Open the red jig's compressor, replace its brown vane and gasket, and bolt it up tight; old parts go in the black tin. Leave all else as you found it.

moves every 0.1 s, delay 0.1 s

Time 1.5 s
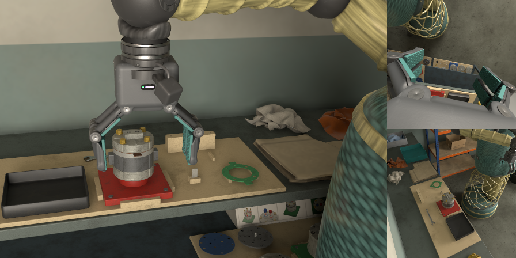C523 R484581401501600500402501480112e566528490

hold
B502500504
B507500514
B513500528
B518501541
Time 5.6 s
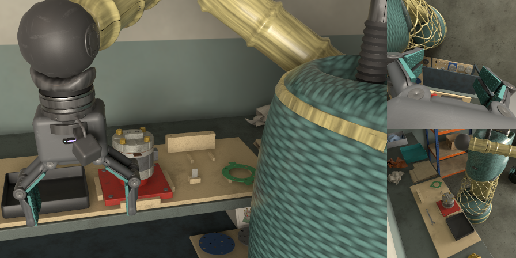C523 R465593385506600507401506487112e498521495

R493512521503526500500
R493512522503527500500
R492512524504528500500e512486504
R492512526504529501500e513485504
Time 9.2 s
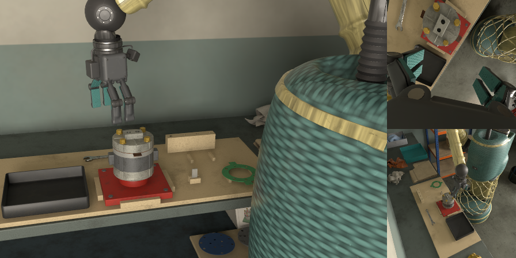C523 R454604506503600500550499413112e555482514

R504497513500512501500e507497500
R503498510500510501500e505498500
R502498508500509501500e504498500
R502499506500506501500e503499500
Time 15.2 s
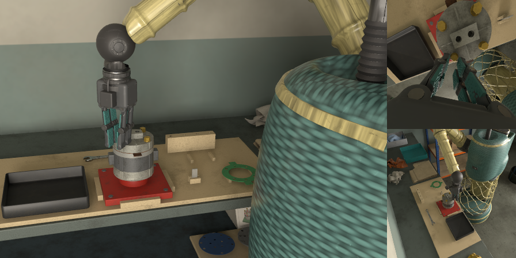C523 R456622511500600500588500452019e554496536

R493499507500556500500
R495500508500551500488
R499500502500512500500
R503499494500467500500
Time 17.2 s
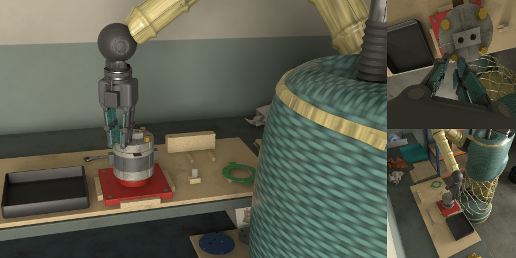C523 R456622511500600500593500464019e555499540

R492499507500558500500
R494499509500559500500
R497500506500536500488
R500500498500490500500
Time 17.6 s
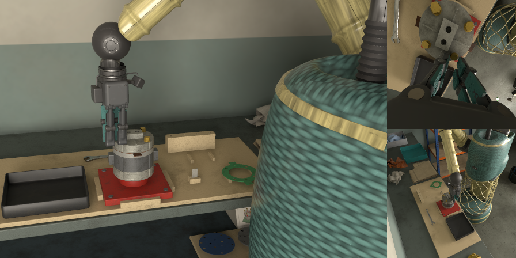C523 R453622514500600500535500406019e549489522

R505500494500456501500
R508499492500444501500e515517536
R510499493500442500500
R510499495500442500500
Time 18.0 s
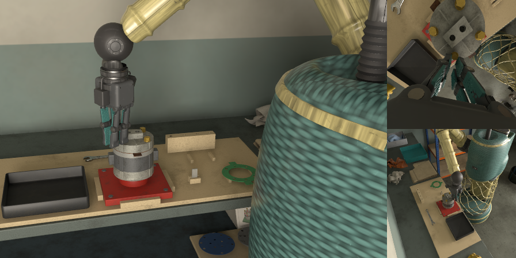C523 R455622511500600500583501444012e552493530

R511499498500442500500
R511499501500442500500
R510499503500444499500
R509499506500445499500
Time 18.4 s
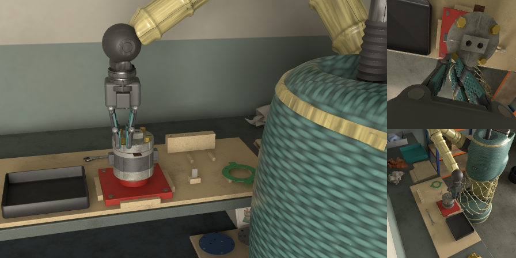C523 R460622510500600500596500527012e558504547

R507499506500454500500
R503499505500475500500
hold
hold
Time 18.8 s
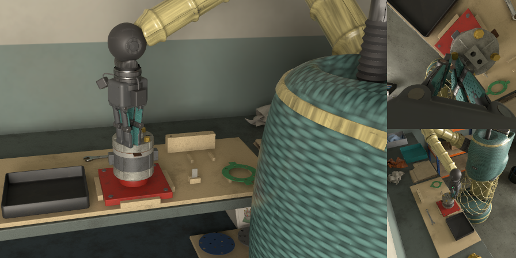C523 R462622512500600499569500573012e563513558

R496499498501523500510
R493499496500546500507
R490499496500555500500
R490499497500557500500
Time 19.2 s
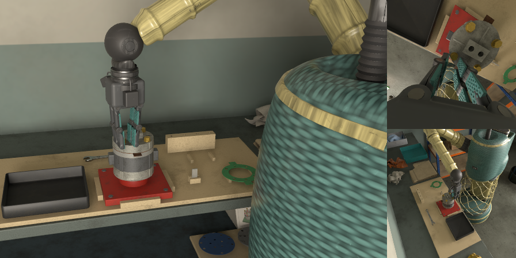C523 R460622511500600499593500536020e561509553

R490500499501557500500
R489500502500557500500
R490499504500556500500
R492500506500556499500
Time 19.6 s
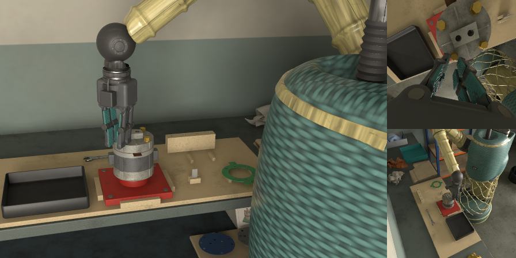C523 R456622511500600500587500452019e554497538

R494500507500556500500
R495499507500551500488e487482461
R499499502500512500500
R503499495500467500500
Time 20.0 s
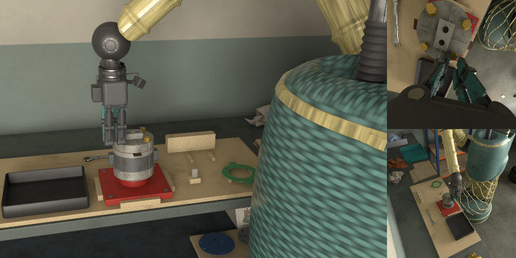C523 R453621514500600500532500405015e548489521

R508499491500445500500
R510499492500441500500
R511499494500440500500
R512499496499440500500
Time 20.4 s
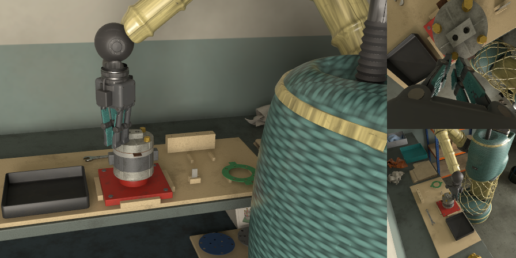C523 R456622511500600501590501456012e553495533

R512499499499441499500
R511499502500443499500
R510499504500445500500
R509499506500446500510
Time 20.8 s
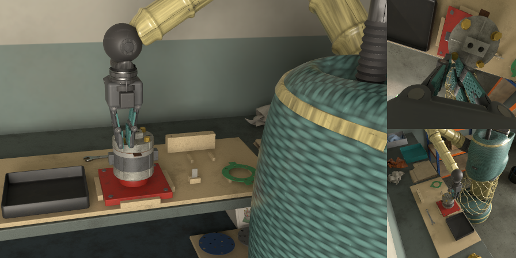C523 R461622511500600500591500541012e560506550

R504499504500474500507
R497499498500518500500
R492499494500546499500
R490499494499554499500
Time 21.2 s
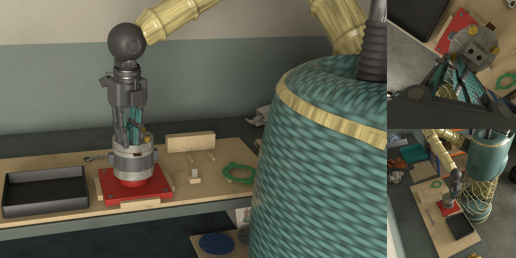C523 R461621511500600500586500551019e562511556

R490500498499556500500
R490500501500557500500
R489499502500558500500e483472460
R490499503500559500500
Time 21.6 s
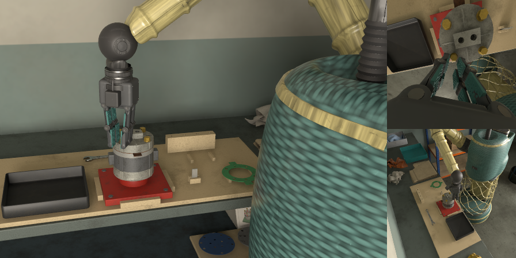C523 R457621511500600500594500467019e556500542

R492500506500558500500
R494500509500558500500
R497500507500540500488
R500499499500495500500
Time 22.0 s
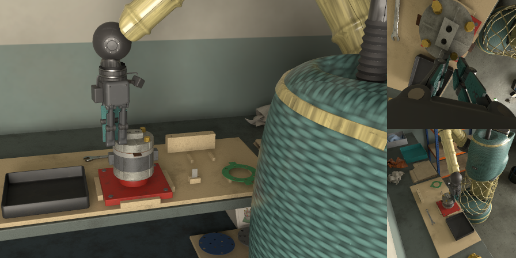C523 R453621514500600500536500407019e549490524

R505499493500458500500
R508499491500445500500
R510499492500442500500
R511499494500442500500
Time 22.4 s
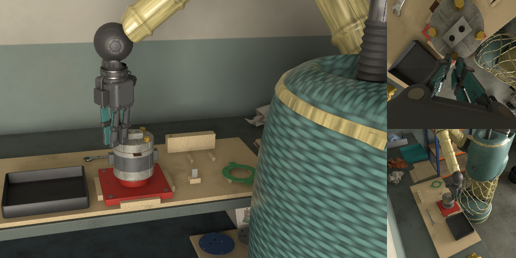C523 R455621512500600501581501442012e552493531

R511499497499442500500
R511499499499443499500
R511499502500443499500
R510499504500444500500
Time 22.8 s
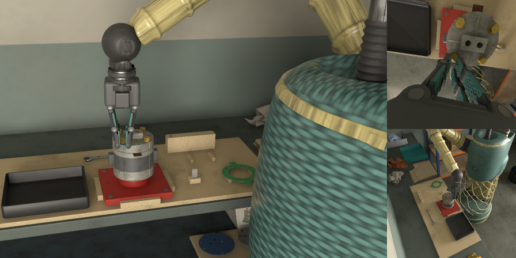C523 R460621511500600500597500525012e558504548

R508499505500452500500
R504499503500474499500
R501499501500492499500
hold
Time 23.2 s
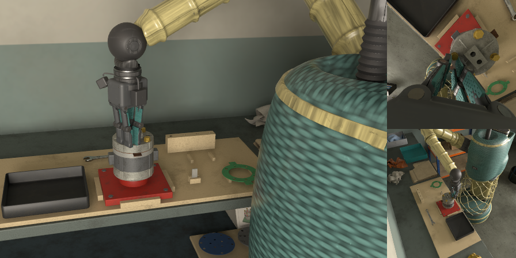C523 R462621512500600499569500573012e563514559

hold
hold
R497499497500524500510
R493499495500547500507
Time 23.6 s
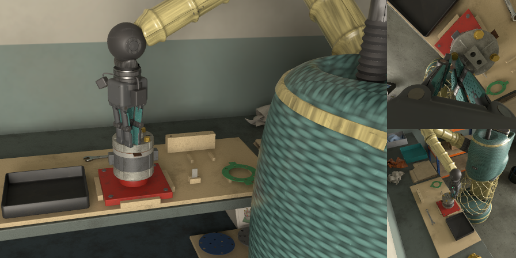C523 R462621512500600499572500570013e563515559

R491499494500555500500
R490500496500556500500e485470464
R490500500500557499500
R490499502500556499500
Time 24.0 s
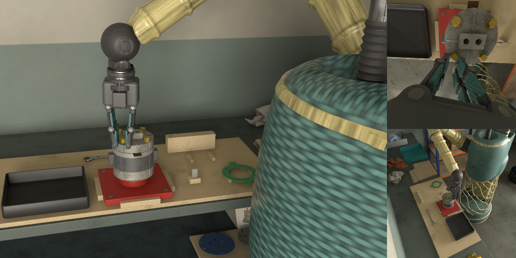C523 R458621510500600500600500493019e558503546

R490499503500556500500
R491500506500557500500
R493499508500557500500
R495500508500551500488
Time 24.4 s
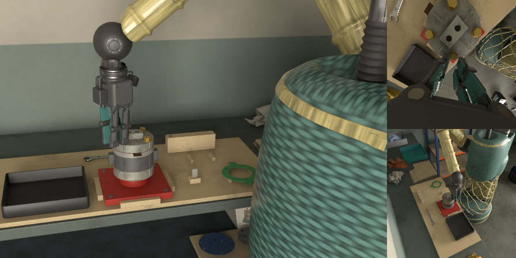C523 R454621513500600499559500419019e551493530

R499500502500512500500
R504499493500467500500e508508519
R508499490500445500500e514516534
R510499491500440500500
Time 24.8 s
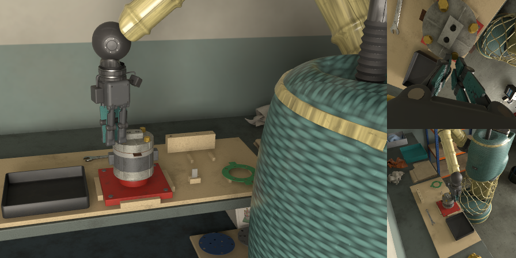C523 R454621513500600500562500421012e550491525

R511499493500440500500
R512499496500440500500
R512499499499441499500
R511498501499443499500
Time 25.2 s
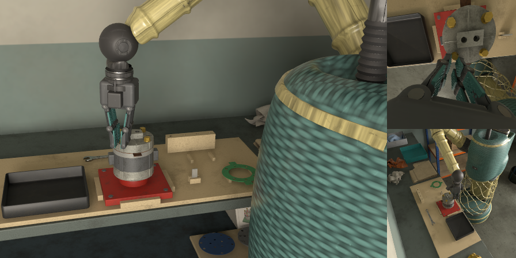C523 R458621510499600501600501500012e556500542

R510499503500445500500
R509499505500446500510
R504499503500475500507
R497499498500518500500
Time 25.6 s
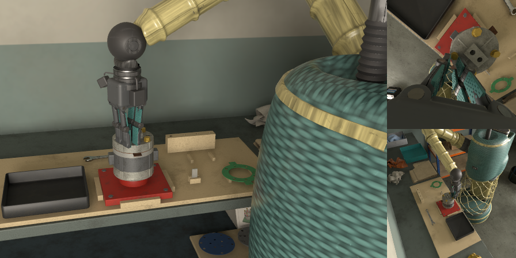C523 R462621512500600500571500570022e563512557

R492499494500546499500
R490499493499555499500
R490500497499556500500
R490500501500557500500
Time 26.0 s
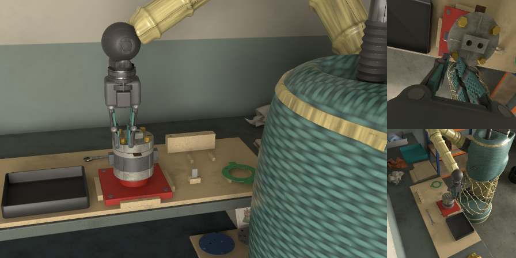C523 R459621510500600500599500510019e559505549

R489499503500558500500
R490499504500559500500
R492500507500558500500
R494500509500558500500
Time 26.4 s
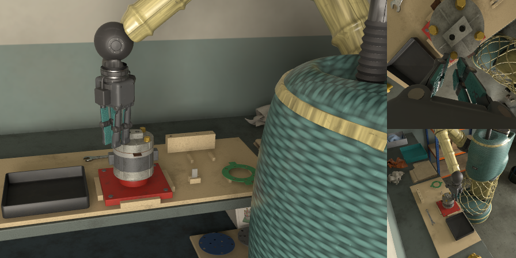C523 R455621512500600500570500429019e553495533

R496500506500540500488e488485467
R500499499500495500500e500499498
R505499493500458500500
R509499491500444500500
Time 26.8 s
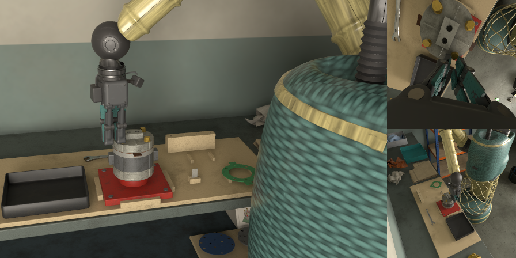C523 R453621513500600500550500413012e549489523

R510499492500442500500
R511499495500442500500
R512499497500443499500
R512499500500443499500
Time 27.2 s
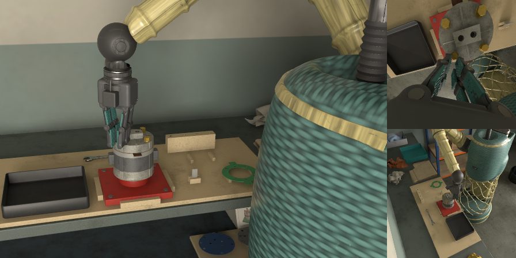C523 R457621510499600501598501482012e555498539

R511499502500443499500
R510499505500444499500
R508498506500452499500
R504499504500473500500
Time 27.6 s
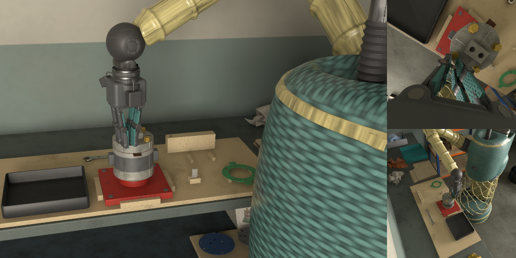C523 R462621511500600500579500562012e561510554

R501499502500492500500
hold
hold
R496499497500523500510
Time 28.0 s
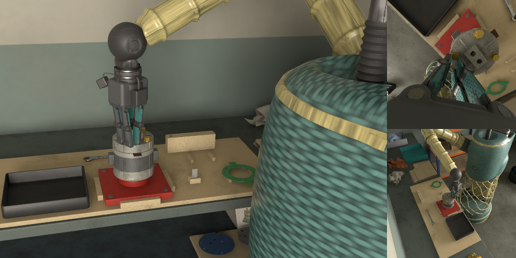C523 R462621512500600499569500573012e563514558

R492499495500546500507
R490499495500555500500
R490499497500557500500
R490500500500557499500
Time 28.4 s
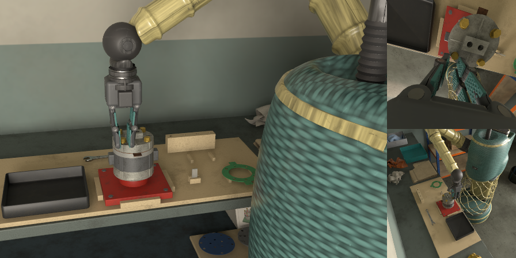C523 R459621510500600500599500515019e560506550

R490500502500557499500
R490499503500556500500
R492499505500556500500
R493499508500557500500
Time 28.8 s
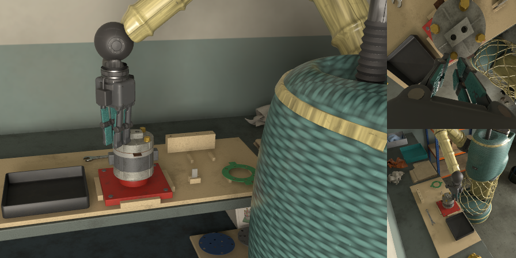C523 R455621511500600500575500434019e553495534

R495500508500551500488e486480460
R499500501500512500500e496493486
R504499493500467500500
R508499490500445500500
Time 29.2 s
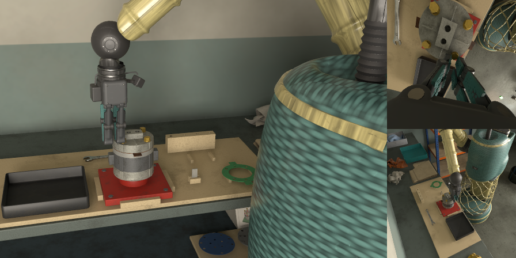C523 R453621514500600500544500410012e549489522

R511499491500440500500
R512499493500440500500
R512499496499441499500
R512499499499441499500
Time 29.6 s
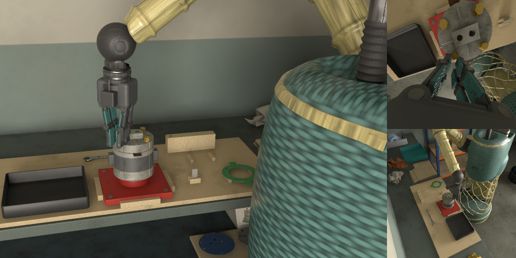C523 R457621510499600501597501477012e555497538

R512499501500442499500
R511499504500444500500
R509498506500446500510
R504498503500475499507
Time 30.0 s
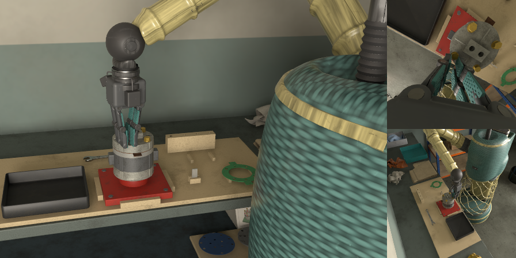C523 R462621511500600500581500559012e561510554

R497499498500519499500
R492500494500545499500
R489500494500554500500
R490500498500556500500
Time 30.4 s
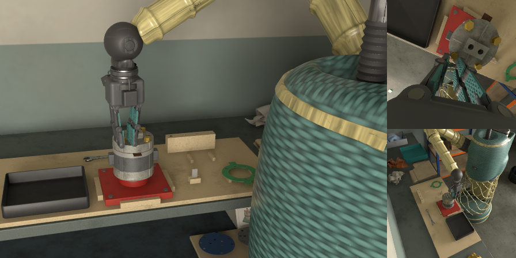C523 R460621510500600500595500532019e561508552

R490499501499557500500
R489499502500558500500
R490500504500559500500
R492500506500558500500e485476459
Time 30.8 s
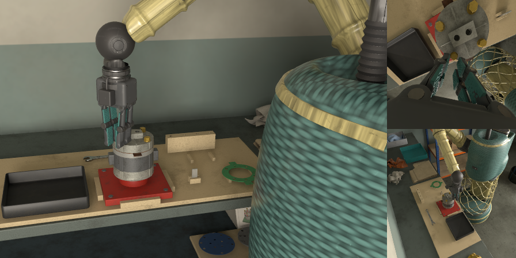C523 R455621511500600500585500447019e554497537

R494499509500558500500e485477457
R497499506500540500488e489485468
R500499498500495500500
R504500494500458500500
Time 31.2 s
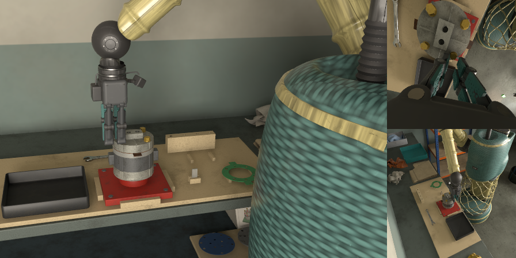C523 R453621514500600500535500406017e549489521

R509499490500445500500
R511499492500442500500
R511499494500442500500
R512499497499442500500
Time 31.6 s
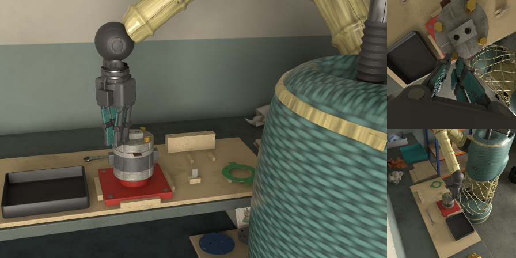C523 R456621511500600501592501461012e554495535

R512499499499443499500
R511499502500443499500
R510499504500444499500
R508499505500452500500
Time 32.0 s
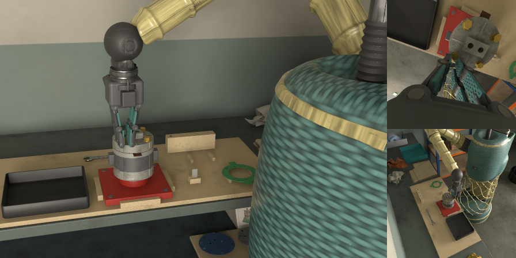C523 R461621511500600500589500545012e560507551

R504499504500473500500
R501499501
hold
hold
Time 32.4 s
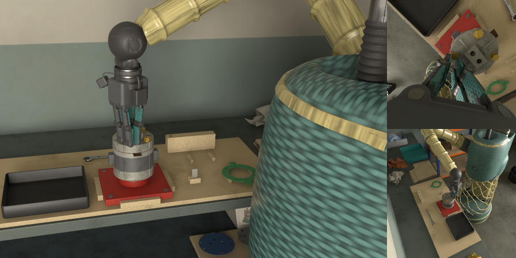C523 R462621512500600500569500573012e563514559

hold
R496499497500523500510
R493499495500546500507
R490499495500555499500
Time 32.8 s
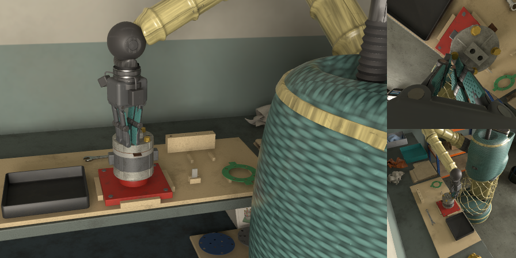C523 R461621511500600499584500554017e562512557

R490499497500556499500
R490500500500557500500
R490500502500557500500
R490500503500556500500e484474461
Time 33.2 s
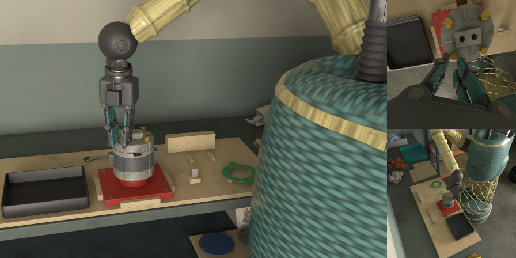C523 R457621510500600500596500472019e556500543

R491500505500556500500e485476459
R493499507500556500500e486479460
R496499508500551500488e487482462
R500499502500512500500e497494488
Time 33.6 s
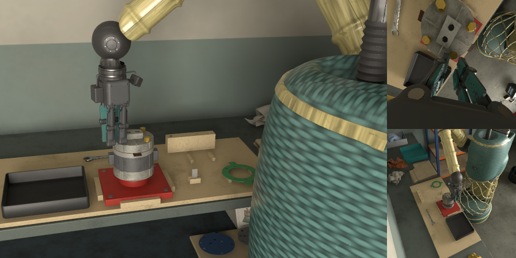C523 R453621513500600500542500409020e550491525

R504499494500467500500
R508499490500446500500
R510499491500441500500
R511499493500440500500
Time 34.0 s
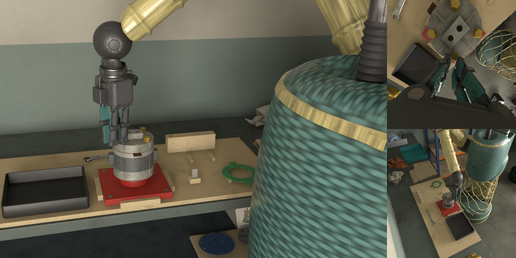C523 R455621512500600501577501437013e552492529

R512499495499440500500
R512499498499441499500
R512499500499442499500
R510499503500444499500
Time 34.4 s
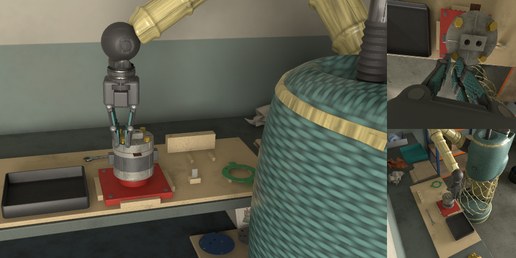C523 R459621510500600500598500521013e558503546

R509499505500446500510
R504499502500474500506
R497499497500518499500
R492500494500546499500
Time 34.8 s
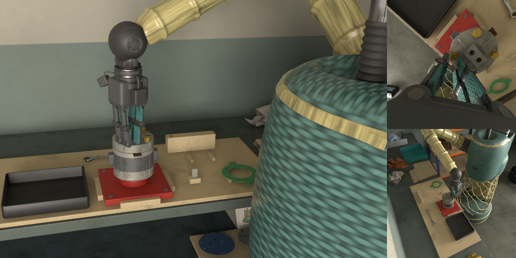C523 R462621512500600500576500565019e563513557

R490499494499554500500
R490499498499556500500
R490500501500557500500
R489500502500558500500
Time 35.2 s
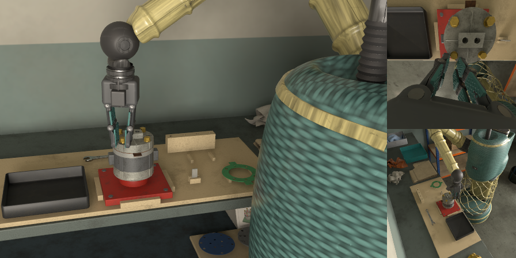C523 R458621510500600499599500489019e558503545

R490499504500558500500
R493499507500559500500
R494499509500559500500e484478458
R496500506500540500488e488485468
